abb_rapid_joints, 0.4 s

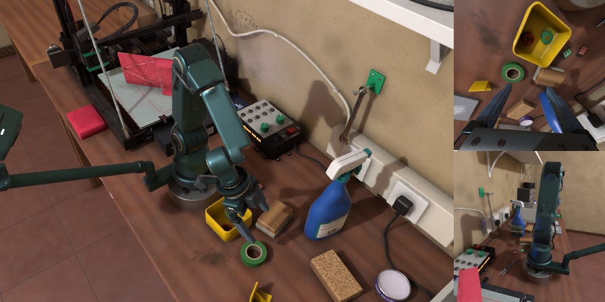R joints 2 3 127 28 42 -49, 230 31 93, 20 31 -93, -48 86 18, 74. Camera 570 -304 821, -56 41 -72, 58 81 0
MoveAbsJ [1.8,3.0,127.3,28.3,41.8,-49.4], vmax, fine, tool0;
g_MoveTo 74.3;

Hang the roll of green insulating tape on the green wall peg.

MoveAbsJ [1.9,6.9,131.1,21.4,30.8,-57.4], vmax, fine, tool0;
